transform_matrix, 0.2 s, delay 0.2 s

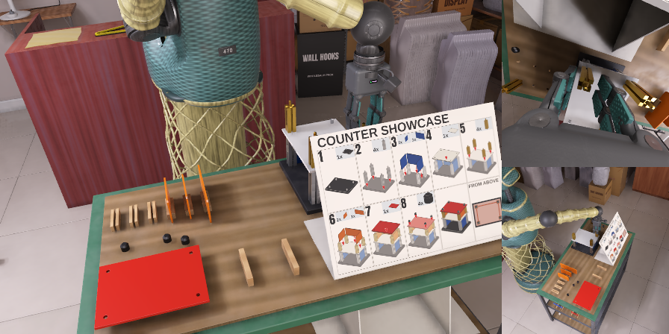R 762 124 1003, 0 0 -100, -16 -99 0, 40. Camera 1474 -425 1491, -78 29 -56, 39 92 -8
matrix: 0.987 -0.158 -0.005 0.762 -0.158 -0.987 0.002 0.124 -0.005 -0.001 -1.000 1.003; gripper: 0.040

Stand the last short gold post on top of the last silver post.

matrix: 0.987 -0.158 -0.007 0.747 -0.158 -0.987 0.001 0.160 -0.007 0.000 -1.000 1.051
